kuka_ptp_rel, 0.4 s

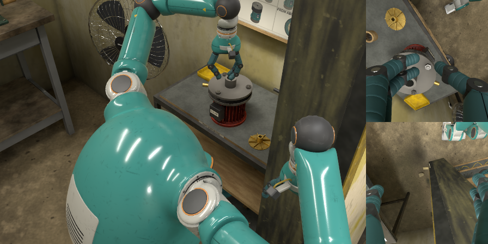R joints -45 97 115 134 -41 115 147, 182 -344 301, 0 0 -100, 0 100 0, 126, tips 0 -75 146, 12 74 147, -12 74 147. L joints 127 76 -74 114 -59 99 -136, 390 182 284, 0 -1 -100, -90 43 0, 22, tips 0 20 146, 12 -19 147, -12 -19 147. Torso joints 439. Base. Camera -272 -660 1024, 38 64 -66, 85 -53 -3

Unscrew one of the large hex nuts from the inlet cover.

R: PTP_REL {A1 -0.09, A2 -0.14, A3 -0.24, A4 0.09, A5 -0.16, A6 -0.12, A7 -0.21}
L: PTP_REL {A1 -0.10, A2 3.33, A3 -6.07, A4 1.65, A5 -2.56, A6 -3.77, A7 35.41}
L: GRIP(21.8)
